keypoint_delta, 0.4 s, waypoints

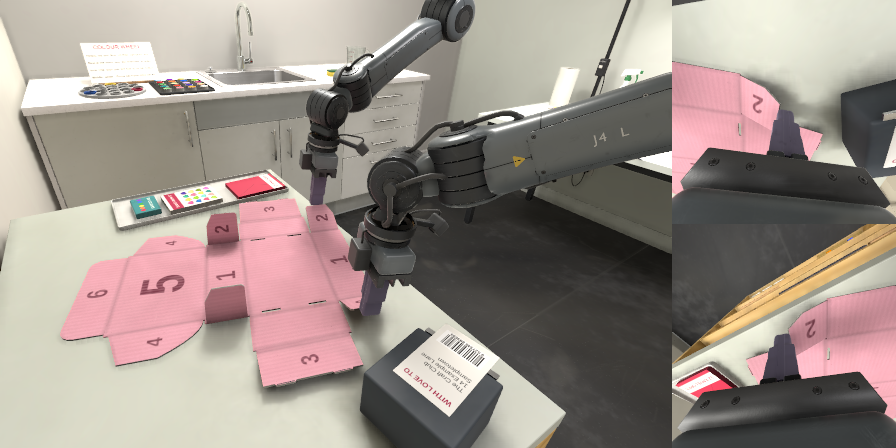R -31 393 772, -10 99 -2, 27 1 -96, 0. L 67 393 421, -10 99 -4, 27 -1 -96, 0. Base. Camera 441, 2 51 86, 100 -4 0

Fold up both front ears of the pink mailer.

R497532511500500502502500493 L503532489500500502500499502 B500500500
